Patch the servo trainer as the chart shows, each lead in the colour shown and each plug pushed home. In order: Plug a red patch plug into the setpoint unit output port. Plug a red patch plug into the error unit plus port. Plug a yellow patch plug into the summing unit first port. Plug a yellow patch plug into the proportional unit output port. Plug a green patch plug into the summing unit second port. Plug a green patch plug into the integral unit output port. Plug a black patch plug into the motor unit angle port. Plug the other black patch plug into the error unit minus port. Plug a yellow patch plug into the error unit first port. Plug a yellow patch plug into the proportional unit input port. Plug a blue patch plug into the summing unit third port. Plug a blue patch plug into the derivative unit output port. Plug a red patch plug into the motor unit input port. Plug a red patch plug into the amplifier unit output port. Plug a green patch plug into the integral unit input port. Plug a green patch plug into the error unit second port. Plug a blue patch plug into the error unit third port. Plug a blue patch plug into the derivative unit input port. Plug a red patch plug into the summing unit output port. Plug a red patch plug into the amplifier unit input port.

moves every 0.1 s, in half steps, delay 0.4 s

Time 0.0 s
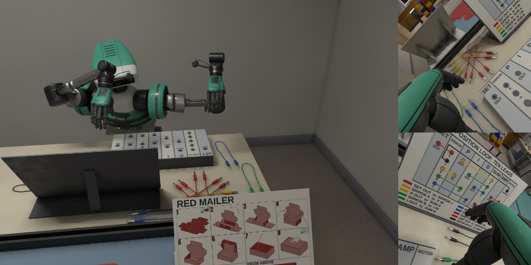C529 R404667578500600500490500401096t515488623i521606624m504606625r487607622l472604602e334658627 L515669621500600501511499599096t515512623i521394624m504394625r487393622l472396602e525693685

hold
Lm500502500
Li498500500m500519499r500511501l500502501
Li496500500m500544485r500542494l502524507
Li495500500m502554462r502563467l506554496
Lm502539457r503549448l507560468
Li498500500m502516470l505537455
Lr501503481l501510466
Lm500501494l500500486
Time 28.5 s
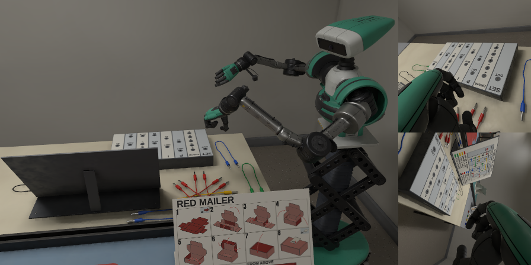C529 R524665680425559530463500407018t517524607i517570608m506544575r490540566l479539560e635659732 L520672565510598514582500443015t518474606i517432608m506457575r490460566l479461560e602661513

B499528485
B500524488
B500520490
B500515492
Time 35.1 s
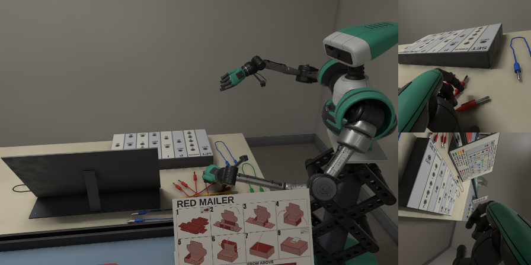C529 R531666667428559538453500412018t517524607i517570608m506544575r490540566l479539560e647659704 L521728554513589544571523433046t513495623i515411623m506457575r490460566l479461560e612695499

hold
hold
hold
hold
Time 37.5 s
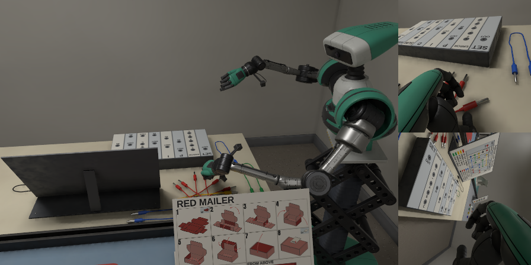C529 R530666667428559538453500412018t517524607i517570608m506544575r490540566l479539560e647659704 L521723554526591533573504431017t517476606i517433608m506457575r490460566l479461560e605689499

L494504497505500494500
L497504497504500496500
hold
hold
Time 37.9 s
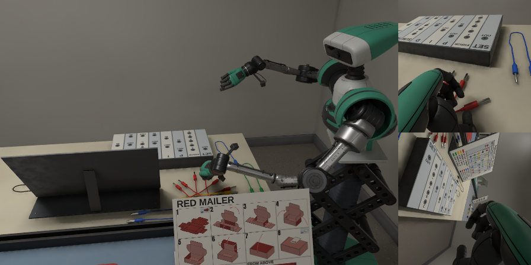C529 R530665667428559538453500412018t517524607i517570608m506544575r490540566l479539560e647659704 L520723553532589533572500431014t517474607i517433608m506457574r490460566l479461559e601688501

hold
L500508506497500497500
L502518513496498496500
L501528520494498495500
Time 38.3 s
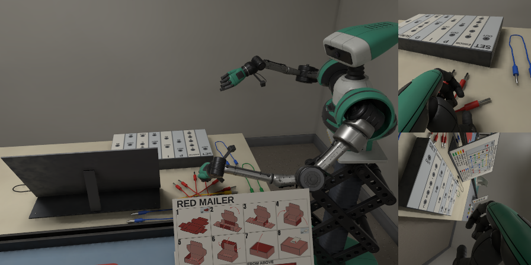C529 R530666667428559538453500412018t517524607i517570608m506544575r490540566l479539560e647659704 L519724553535586536572500431014t517474606i517432608m506457574r490460566l478461560e600687502

L501534520493500493500
L500530514
L502524507499500499500
L500518500
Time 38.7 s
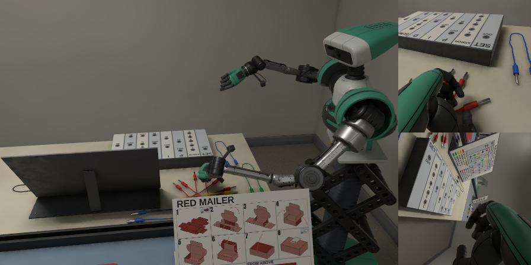C529 R530665667428559538453500412018t517524607i517570608m506544575r490540566l479539560e647659704 L519727555536586535573497432014t517474606i517432608m506457574r490460566l478461560e599687504

L500516500
L500514500
L500510500
L500508500
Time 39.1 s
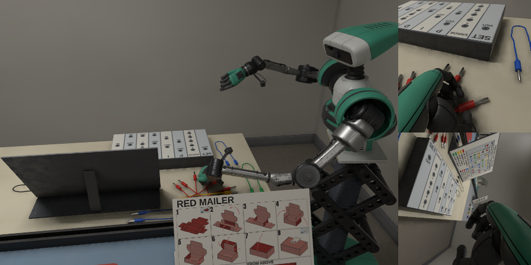C529 R530666667429559538453500412018t517524607i517570608m506544575r490540566l479539560e647659704 L519732557539586532573493431014t517474606i517432608m506457574r490460566l478461560e598687506

Li499500500
L501506499
Li499499500
hold
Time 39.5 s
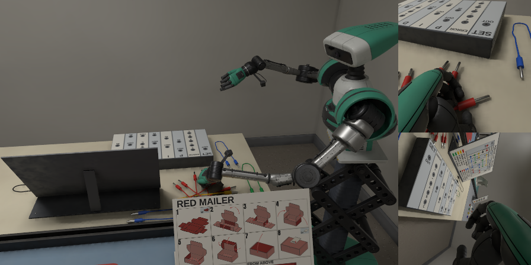C529 R531665667428559538453500412018t517524607i517570608m506544575r490540566l479539560e647659704 L519735557538587533573494432014t517474606i518433608m506457574r490460566l478461560e598687507

Lt500497500i500502500
Lt500495500i500504501
L501504499
Lt501497500i501505501
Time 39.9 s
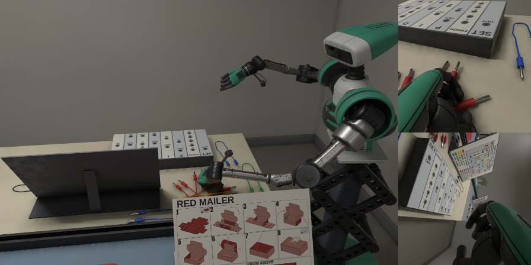C529 R531665667428559538453500412018t517524607i517570608m506544575r490540566l479539560e647659704 L519735557538587533573494432014t517474606i517433607m506457574r490460566l478461560e598688507

Li501505500
Lt500498500i500505500
Lt500498500i500505500
Lt500497500i501505500
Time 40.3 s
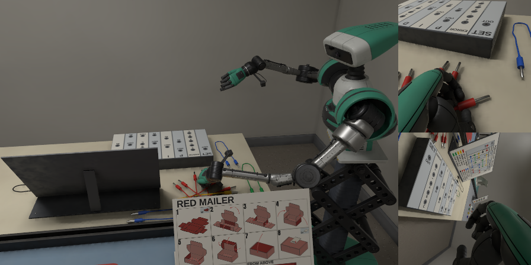C529 R531665667428559538453500412018t517524607i517570608m506544575r490540566l479539560e647659704 L519735557538587533573494432008t517470607i518436608m506457574r490460566l478461560e598688507

Lt500498498i501504498
Lt501490495i502510494m500500498r500499498l500500498
Lt502483491i503515490m500500497r500500497l501500497
Lt502482490i503516489m500500497r500500497
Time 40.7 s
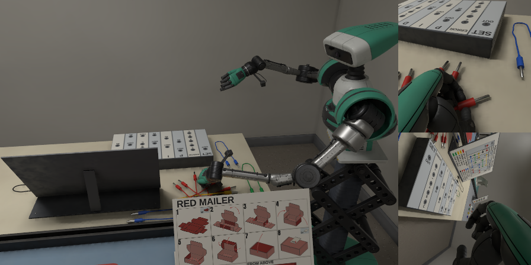C529 R531665667428559538453500412018t517524607i517570608m506544575r490540566l479539560e647659704 L519735557538587533573494432004t518468607i518441608m506457574r490460566l478461560e598688507

Lm500500497r500500497l501499497
Lm500500497r500500497
Li503517489m500500497r500500497l500500498
Lm500500497r500500497l500500498
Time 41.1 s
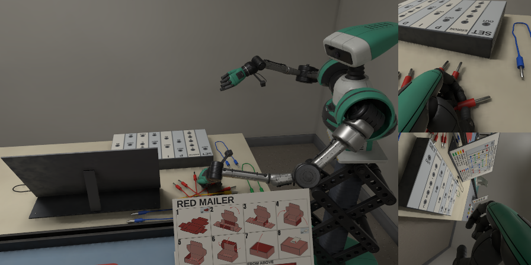C529 R531665667428559538453500412018t517524607i517570608m506544575r490540566l479539560e647659704 L519735557538587533573494432001t518466606i519443607m506457572r490460564l479461558e598687507

hold
Lt502482490m500500497r500499497l500499498
hold
hold
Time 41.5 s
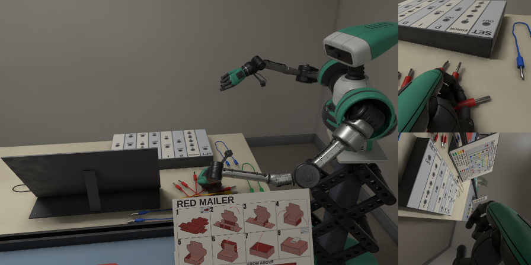C529 R531665667428559538453500412018t517524607i517570608m506544575r490540566l479539560e647659704 L519735557538587533573494432001t518466606i519443608m506457568r490460561l479460555e598687507

Lm500499498r500499499l500499499
L503498500
L503490500
L501472499500502506500t502484491i503516490m500499499r500499499l500500499
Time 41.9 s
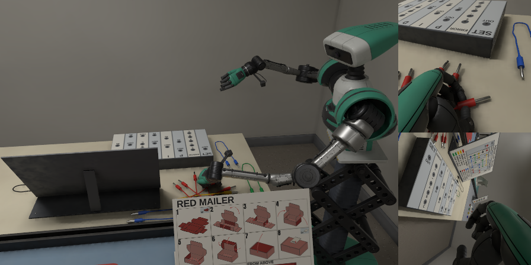C529 R531665667428559538453500412018t517524607i517570608m506544575r490540566l479539560e647659704 L519735557538586533573494432001t518466606i519443608m506457565r490459558l478459552e598687507

L501452499499504513500t502488494i502512493
L507428501496510518500t501492496i501509495r499499499
L511408503491514521500t501491496i502510495
L518396504485516522500t501489495i502511494
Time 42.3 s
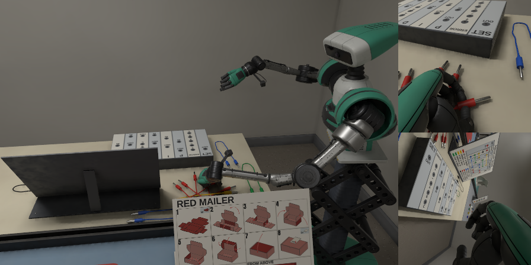C529 R530666667429559538453500412018t517524607i517570608m506544575r490540566l479539560e647659704 L520734557538586532573493432001t518466606i519443608m506456563r490458557l478458552e598688507

L526392505482518522500t502487493i503513492
L531392505482518522500t502485492i503515491
L534394505484516520500t502484491i503516490
L536394506485516522500t502482490i504517489e487466476
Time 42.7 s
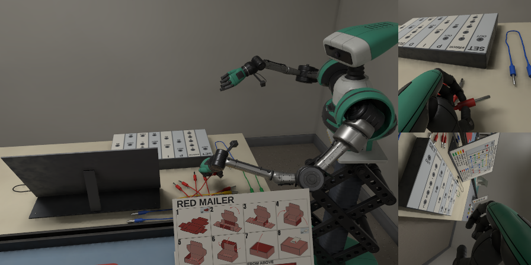C529 R530665667428559538453500412018t517524607i517570608m506544575r490540566l479539560e647659704 L520720557529592527569500427002t517466606i518443608m506455562r490457556l478458551e600687502

L537394507485518522500
L537394507485518522500
L534396505487516523500
L528394505488516524500
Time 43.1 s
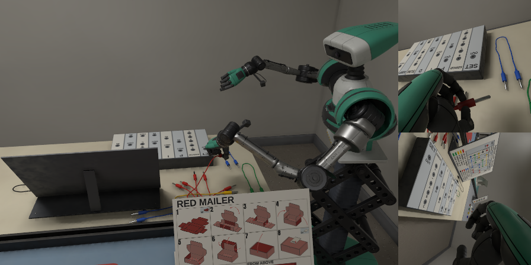C529 R530665667428559538453500412018t517524607i517570608m506544575r490540566l479539560e647659704 L526698558516598512559500419002t517466606i519443608m506455562r489457556l478458551e599683496

L526394505488516524500
L518400504488518524500
L513412504488518524500
L507432501489516526500
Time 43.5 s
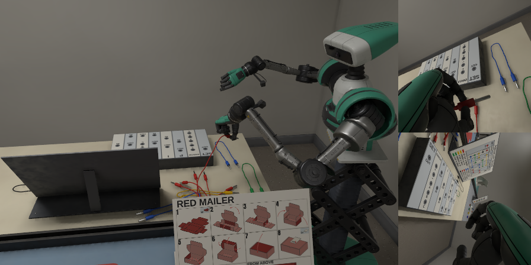C529 R530666667428559538453500412018t517524607i517570608m506544575r490540566l479539560e647659704 L533676559499600500549500413002t517466606i518443608m506455562r489457556l478458551e595675493

L503446500491516527500
L500454500491516527500
R501498496 L501456501492516526500
R504498482500494500500 L503456500494516527500
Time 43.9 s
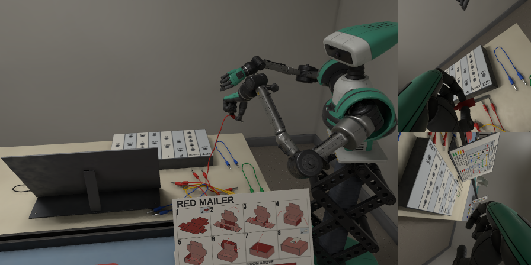C529 R531665667428559538453500412018t517524607i517570608m506544575r490540566l479539560e647659704 L536655559480598492538500407002t517466606i518444608m506455562r489457556l478458551e589665494

R507498460500486503500 L501454499495516528500
R511498433500476506500 L501454499495516528500
R515498415500470506500 L503456500497516527500
R513498408499468504500 L501456501497516527500
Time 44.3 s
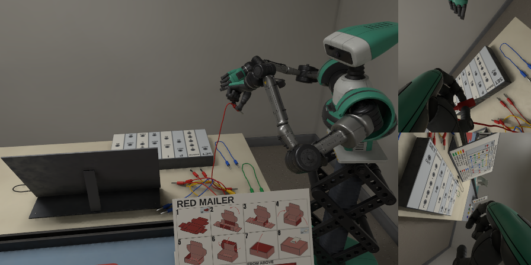C529 R531665667429559538453500412018t517524607i517570608m506544575r490540566l479539560e647659704 L536645559461591489526500404002t517466606i518444608m506455562r489457556l478458551e588661494

R512498409499466504500 L499454501497516527500
R510502411500464506500 L495442506498514523500
R509502415499466507500 L488428513501512520500
R505504419497466506500 L482420519500510517500
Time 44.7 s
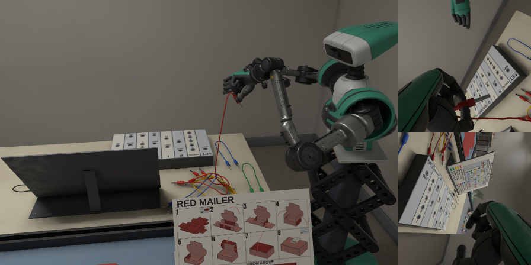C529 R532665654422557526467499405018t517524607i517570608m506544575r490540566l479539560e646661703 L535635559442581492515500401002t517466606i518444608m506455562r489457556l478458551e587658492

R502504422499466504500 L479418522499508516500
R501504426500464506500 L478422523499508516500
R499506428500464506500 L478430523500508517500
R497508431499466507500 L479438522502510516500
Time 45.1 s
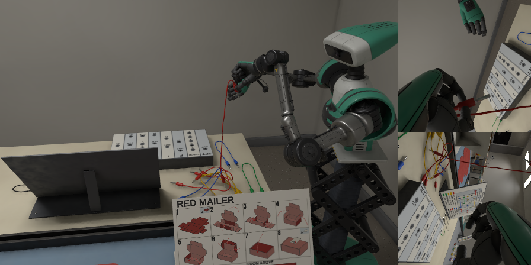C529 R534665634416553506492498400018t517524607i517570608m506544575r490540566l479539560e640665700 L533622561428570497504500400002t517466606i518444608m506455562r489457556l478458551e585653494

R495508435499466507500 L479446522502510516500
R494510439499466504500 L478456523502508516500
R491510445499468504500 L479466522502508516500
R495506465499480504500 L488480513
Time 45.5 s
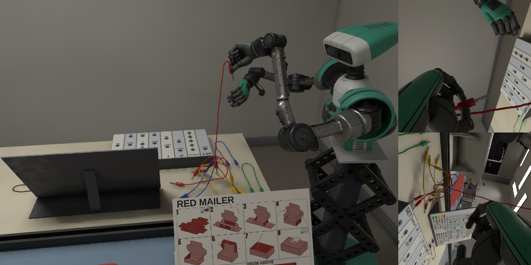C529 R535667617415550484518498402018t517524607i517570608m506544575r490540566l479539560e632669694 L528606566421561501498500400001t517466606i519444608m506455562r489457556l478458551e581643500

R498500487 L497492503
hold
L503498500
hold
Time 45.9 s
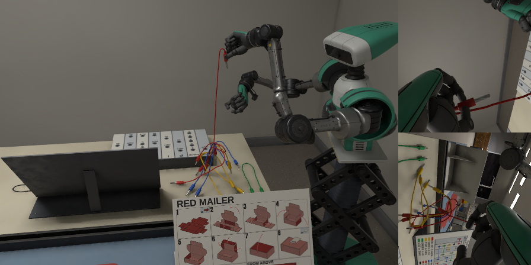C529 R533669603420547463541498409018t517524607i517570608m506544575r490540566l479539560e624674685 L523596571415553507491500400001t517466606i519444608m506455562r489457556l478458551e579638505

hold
hold
hold
hold
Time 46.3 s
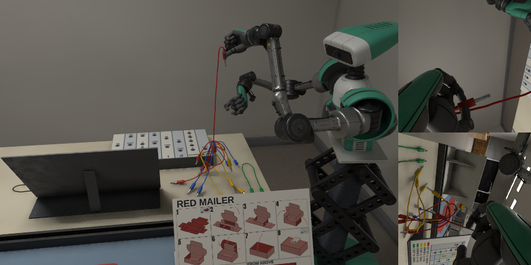C529 R533669601421546460544498410018t517524607i517570608m506544575r490540566l479539560e623674684 L523595571415551508491500400001t517466606i519444608m506455562r489457556l478458551e579638505

R495506479500486503500 L492492509502504507500
R489512459502472504500 L484486517502506513500
R486510457500472503500 L481488518502506513500
R489506471500480503500 L486492515500506508500
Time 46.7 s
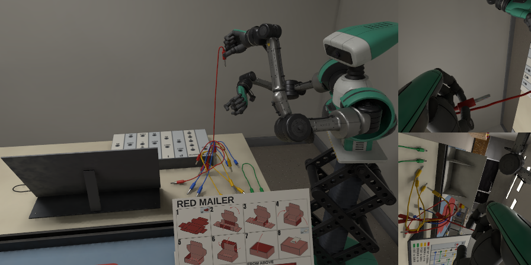C529 R533669601421546460544498410018t517524607i517570608m506544575r490540566l479539560e623674684 L522595571415551508491500400001t517466606i519444608m506455562r489457556l478458551e579638505

R495504485500490503500
L502496504500500503500
hold
hold
